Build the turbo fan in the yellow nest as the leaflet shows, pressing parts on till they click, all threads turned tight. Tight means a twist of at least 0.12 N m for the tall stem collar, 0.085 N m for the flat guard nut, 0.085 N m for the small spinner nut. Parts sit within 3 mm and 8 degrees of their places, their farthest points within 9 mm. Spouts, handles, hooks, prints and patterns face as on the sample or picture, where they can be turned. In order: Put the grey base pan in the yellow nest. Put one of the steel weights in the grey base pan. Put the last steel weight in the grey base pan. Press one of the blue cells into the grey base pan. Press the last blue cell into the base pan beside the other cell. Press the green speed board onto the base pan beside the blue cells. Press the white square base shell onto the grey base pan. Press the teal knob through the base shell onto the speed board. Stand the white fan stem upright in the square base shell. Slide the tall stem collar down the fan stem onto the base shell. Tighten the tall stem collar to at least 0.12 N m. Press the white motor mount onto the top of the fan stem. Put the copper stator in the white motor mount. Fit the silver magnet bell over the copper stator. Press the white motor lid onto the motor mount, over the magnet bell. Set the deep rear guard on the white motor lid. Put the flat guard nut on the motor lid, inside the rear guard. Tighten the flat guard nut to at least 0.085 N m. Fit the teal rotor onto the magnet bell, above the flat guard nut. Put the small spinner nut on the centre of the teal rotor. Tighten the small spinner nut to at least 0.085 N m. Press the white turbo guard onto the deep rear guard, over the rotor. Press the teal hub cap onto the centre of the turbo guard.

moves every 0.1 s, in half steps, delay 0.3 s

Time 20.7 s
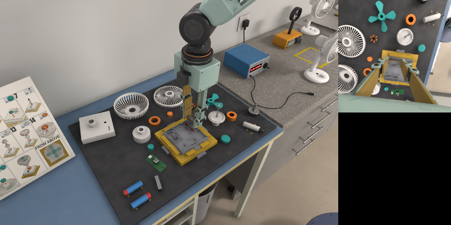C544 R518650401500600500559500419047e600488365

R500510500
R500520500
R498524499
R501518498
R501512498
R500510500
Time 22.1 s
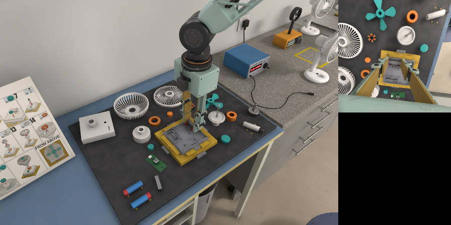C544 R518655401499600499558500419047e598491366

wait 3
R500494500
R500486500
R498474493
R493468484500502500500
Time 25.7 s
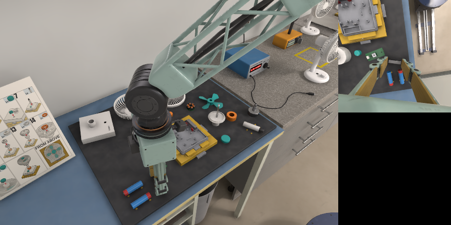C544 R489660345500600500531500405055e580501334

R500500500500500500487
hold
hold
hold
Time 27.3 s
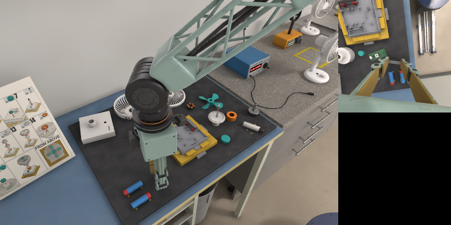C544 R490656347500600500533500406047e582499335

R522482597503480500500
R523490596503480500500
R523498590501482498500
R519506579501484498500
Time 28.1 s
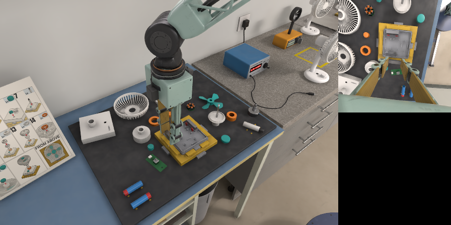C544 R498648383500600498555499417047e590495355

hold
hold
hold
hold
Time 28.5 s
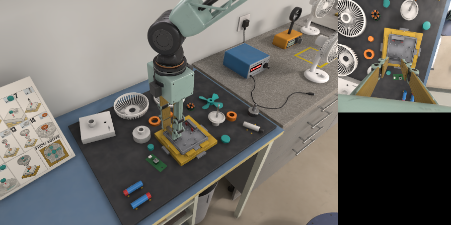C544 R500649387500600499558499419047e590496357

hold
R500512500
R501522498
R501526498
R501518498
R500512500
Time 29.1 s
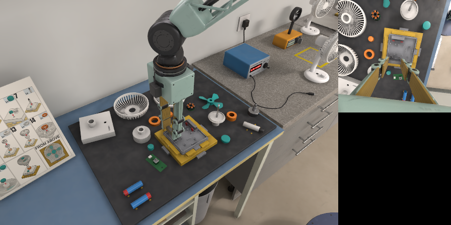C544 R499649387500600500558500419047e590496357

R499510502
R499512502
hold
R501506498
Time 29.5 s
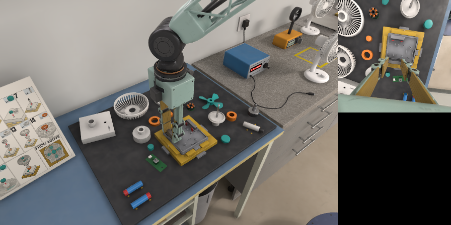C544 R500653387500600500558500419047e588497358

hold
R500500500500500500510
R500500500500500500508
hold
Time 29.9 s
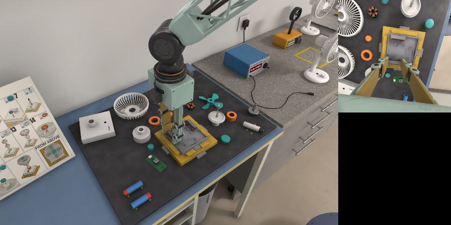C544 R500655387500600500558500419047e588498358

hold
hold
hold
hold
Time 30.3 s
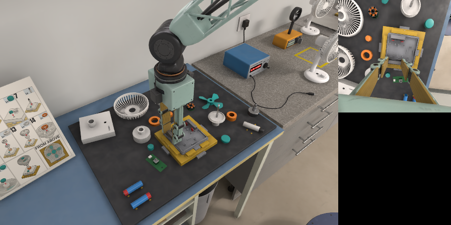C544 R500655387500600500558500419055e588498358

hold
R500494500
R498484499
R493474492
R488470483500500500468
R477476461
R465484441
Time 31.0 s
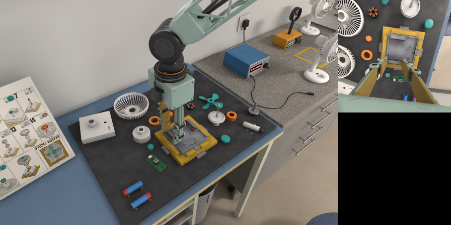C544 R500654387500600500558500419055e589497357

R452500423
R445510415
R444516409
R444516409
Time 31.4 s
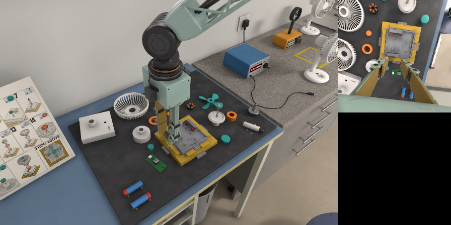C544 R495648380500600500558500419042e588496353

R445514412499498502500
R446516413
R450516419
R456514427
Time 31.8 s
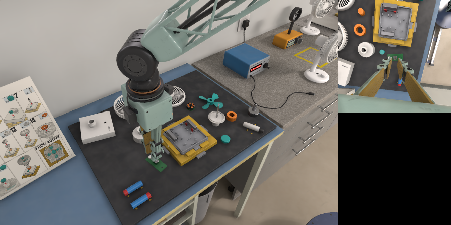C544 R485650364501600501558500419023e580502343

R466510447
R478506467
R490502487
hold
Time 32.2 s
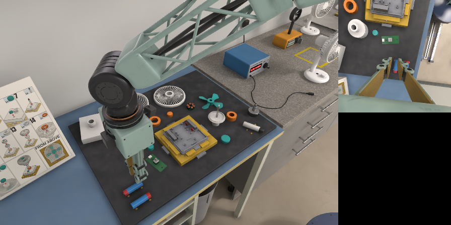C544 R473654345502600501559500419023e573509333

R500498500
hold
hold
hold
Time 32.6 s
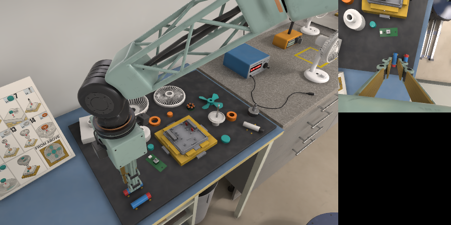C544 R470655340501600501559500419023e571511331

hold
hold
R500512500
R502524501
R500532503
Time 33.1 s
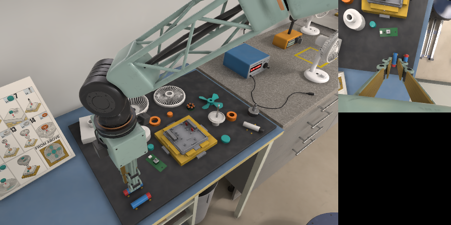C544 R470654341500600500559500419023e572511331

R502528501
R500520500
R500516500
hold
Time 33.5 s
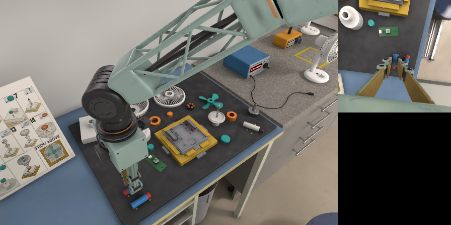C544 R470658341500600500559500419023e570513332

R500504500
hold
R500500500500500500485
hold
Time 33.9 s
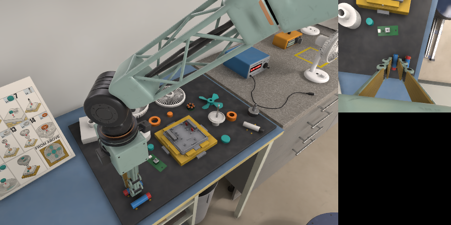C544 R470662341500600500559500419023e569514332

hold
hold
hold
hold
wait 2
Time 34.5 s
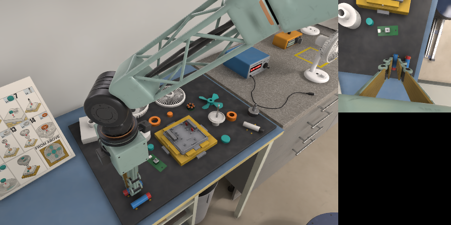C544 R470662341500600500559500419016e569514332

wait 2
R500494500500502500500
R500486503500504500500
R505476509500514500500
R512474517500528500500
R519476528500544500500
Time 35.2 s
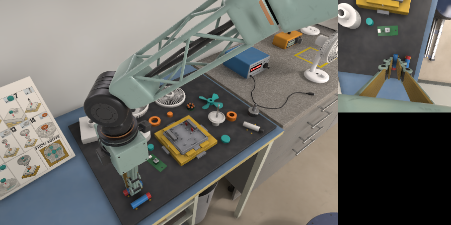C544 R470662341500600500558500419015e569514332

R522480536500556500500
R526484541498564499500
R527486543498568499500
R528486545501568498500
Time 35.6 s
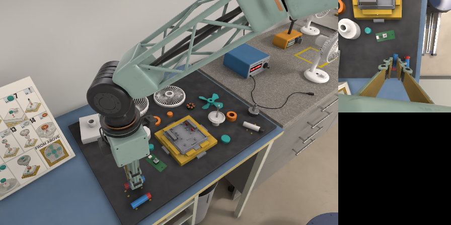C544 R472657344500600500542500409015e572510333

R528486545501568498500
R527488543501568498500
R527488543501568498500
R527488543501570498500
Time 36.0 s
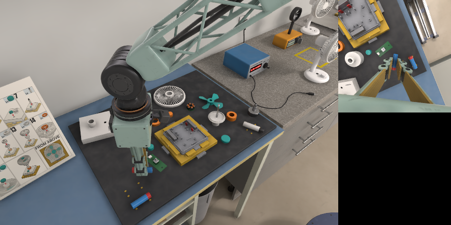C544 R477654352500600499501499400015e577505339

R526488544501570498500
R528490545500568497500
R528488545498568499500
R527488543500570500500
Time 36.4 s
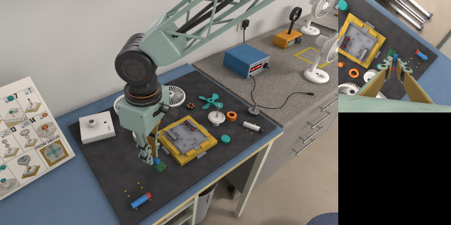C544 R484651362499600500448499415015e581501343

R529488544501568498500
R529490544501568498500
R528490545501568498500
R527492543501568498500
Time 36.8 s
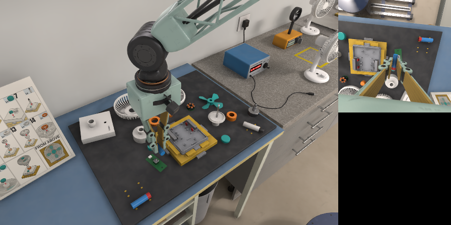C544 R489649371499600499413499451015e585498348

R527494543501568498500
R526496544501568498500
R526498544501570498500
R527502543501570498500
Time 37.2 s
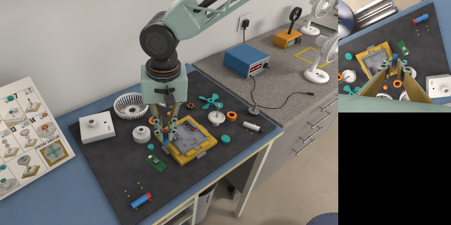C544 R495647380499600499400499498015e589495353

R527504543500568500500
R524508540500564500500
R522514536500556500500
R517518527501542498500
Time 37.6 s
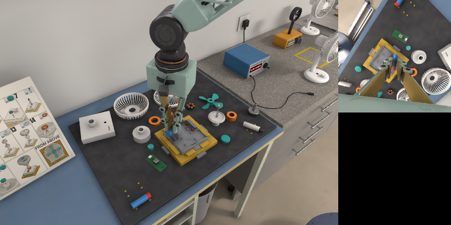C544 R501647389500600500412500547015e592494358

R512516517501526498500
R505508507501512498500
hold
hold
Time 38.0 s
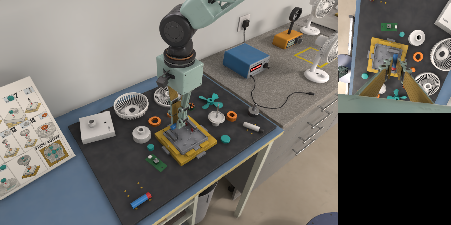C544 R506649396499600499437500578015e594493362

hold
hold
hold
hold
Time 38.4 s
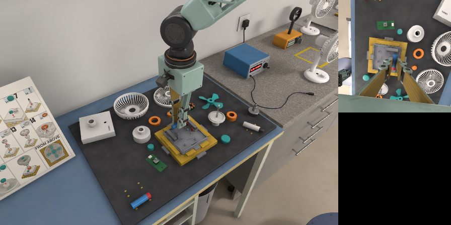C544 R506650397500600500441500581015e594494363

R500508500
R500516500
R500520500
R502512501
R500504500
R500500500
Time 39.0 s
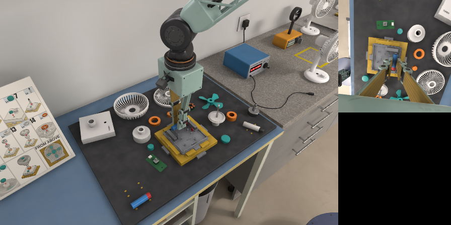C544 R506652397500600500441500581015e593495363

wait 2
R500508500
R500516500
R502518501
R500516500
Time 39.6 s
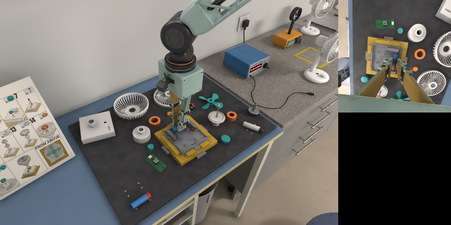C544 R507654397500600500441500581015e592495363

hold
R500510500
hold
hold
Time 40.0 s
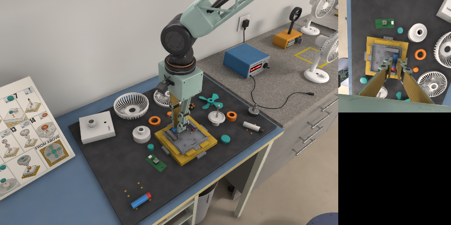C544 R506655397500600500441500581015e592496364

R502502501
R502498501
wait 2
R500498500500500500510
R500498500500500500509
hold
R500500500
hold
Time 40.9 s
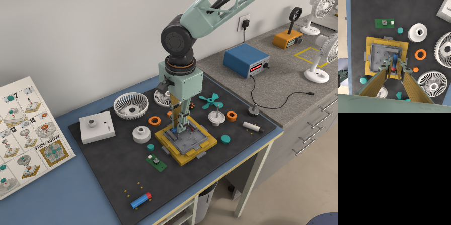C544 R506656397500600500441500581015e592496364

hold
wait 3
R500492500
R500484500
R496472489
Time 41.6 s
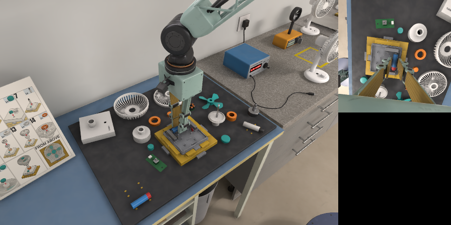C544 R506655397500600500441500581025e592496364

R489470476500502500507
R479472450
R469482429
R460494409
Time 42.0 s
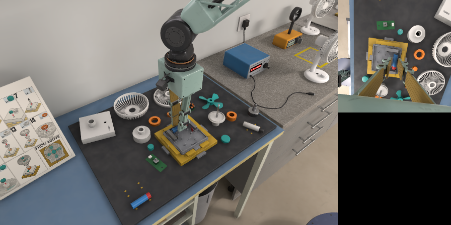C544 R506651396499600500441500581025e593495363

R456504401
R456510395
R456512395
R454512397
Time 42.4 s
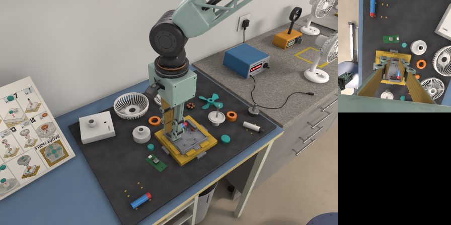C544 R499648381500600500442500581032e591493355

R454514397
R454514397
R456516398
R458514405
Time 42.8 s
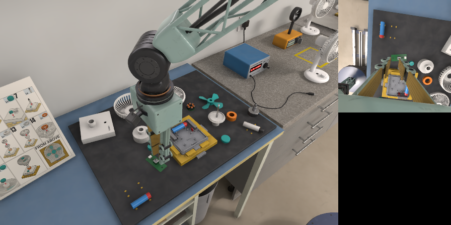C544 R491650362501600501442500581032e585497343

R464512414499502502500
R472510439
R481506459
R493502484
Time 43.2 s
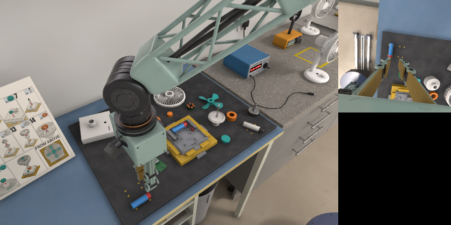C544 R481653339501600501442500581032e578502331

R499502494496500502500
hold
hold
hold
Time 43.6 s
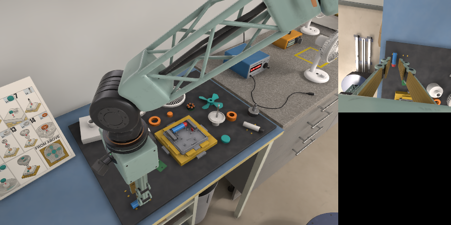C544 R477654331500600501443499582032e576505326

hold
hold
R498512499500498500500
R498524499
R500530497500498500500
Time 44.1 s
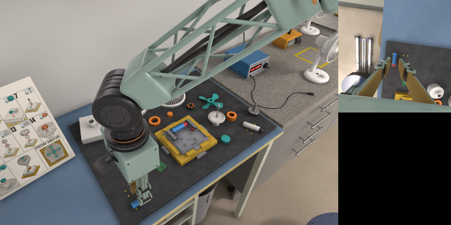C544 R477654331500600500443500582032e576505326

R500526497500498500500
R500520497
R500516500
R500508500
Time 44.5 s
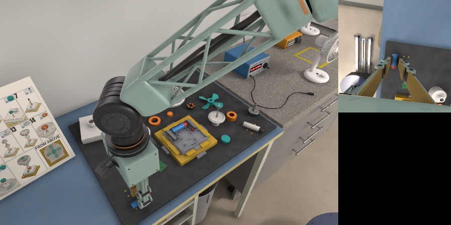C544 R477659331500600500442500581032e574507326

hold
hold
R500500500500500500476
hold
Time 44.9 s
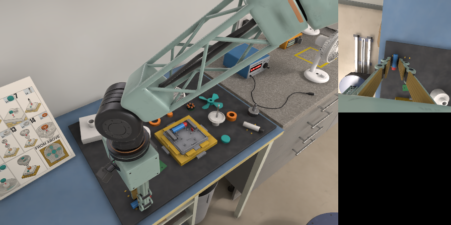C544 R477662331500600500441500581032e573509326

hold
hold
hold
hold
hold
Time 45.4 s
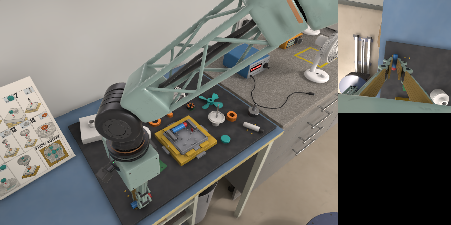C544 R477662331500600500441500581016e573509326

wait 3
R500492503
R503484505
R511476519
R519472533
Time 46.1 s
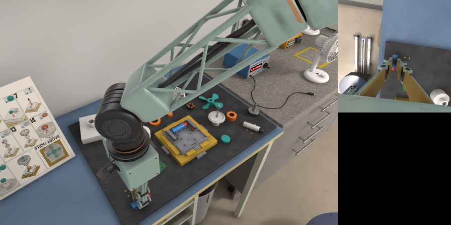C544 R477662331500600500441500581015e573509326

R532470556
R542472575
R548474587
R551476590
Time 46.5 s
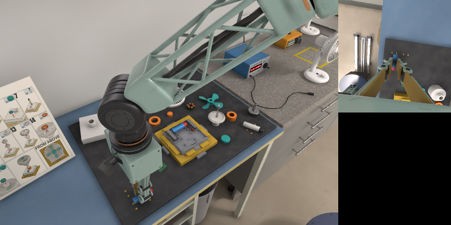C544 R479658334500600500441500581015e576505328

R551478590
R550478588
R551480590
R551484590
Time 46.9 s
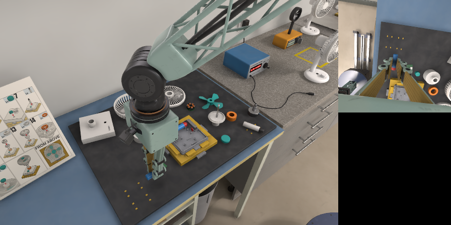C544 R489652351499600499441500581015e583497338

R553490591
R551492590
R546502580
R539510570
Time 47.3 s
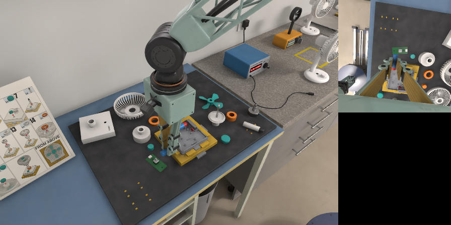C544 R499648369499600499441500581015e591492348

R528516548
R516514528
R506510512
R502504504
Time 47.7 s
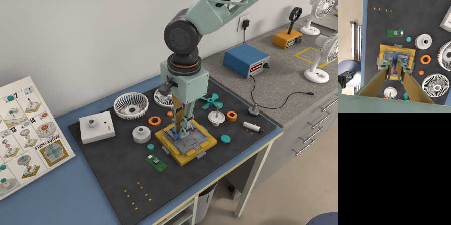C544 R509648386499600499441501581015e596489357

hold
hold
R500500500500502500500
hold
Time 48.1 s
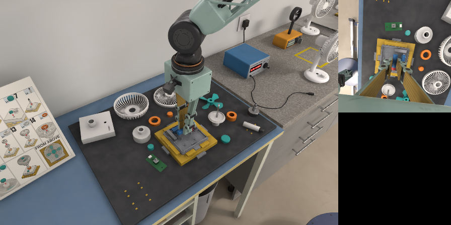C544 R511650390500600500441500581015e596490359

hold
R500508500
R500516500
R500518500
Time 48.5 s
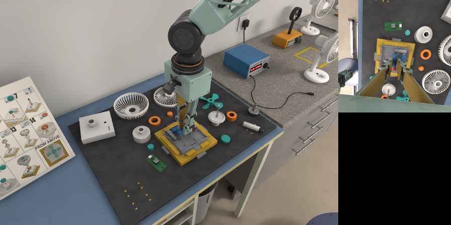C544 R511650390500600500442500581015e596490359

R500512500
hold
hold
hold
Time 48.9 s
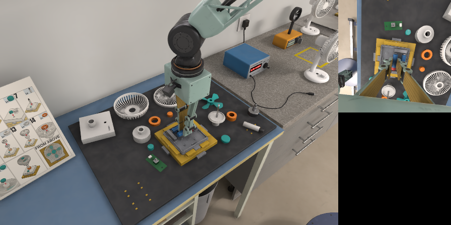C544 R511653390500600500442500581015e595491359

R500508500
R500516500
R500518500
R500518500
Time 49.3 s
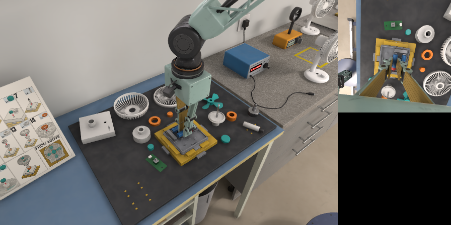C544 R511654390500600500442500581015e595491359

hold
hold
hold
R502502501
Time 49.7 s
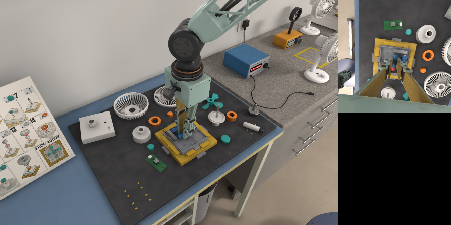C544 R511656390500600500442500581015e594493360

R502498501
R500496500
hold
hold
R500500500
hold
hold
hold
R500500500500500500510
R500500500500500500506
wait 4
